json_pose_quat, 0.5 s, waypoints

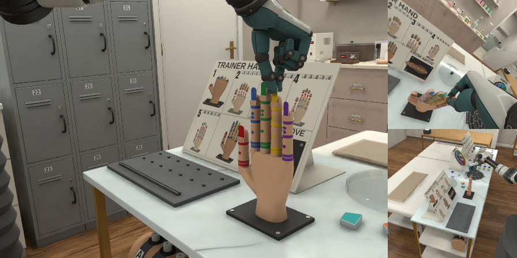R 477 -685 252, 1 0 -100, 99 -15 1, 0, tips 16 39 125, 17 51 125, 7 45 63, -10 43 56, -22 42 51. Base. Camera 7 -1083 331, 58 78 -24, 80 -60 -5
{"arm": {"position": [0.477, -0.685, 0.252], "rotation": [0.005, 0.759, 0.652, 0.005], "gripper": 0.000, "thumb": [0.016, 0.039, 0.125], "index": [0.017, 0.051, 0.125], "middle": [0.007, 0.045, 0.063], "ring": [-0.010, 0.043, 0.056], "little": [-0.022, 0.042, 0.051]}, "base": [0.000, 0.000, 0.000]}

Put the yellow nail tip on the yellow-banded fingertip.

{"arm": {"position": [0.476, -0.686, 0.248], "rotation": [0.006, 0.759, 0.652, 0.005], "thumb": [0.018, 0.052, 0.120], "index": [0.018, 0.044, 0.123], "middle": [0.007, 0.044, 0.063], "ring": [-0.010, 0.042, 0.056], "little": [-0.021, 0.041, 0.052]}, "base": [0.000, -0.001, 0.000]}
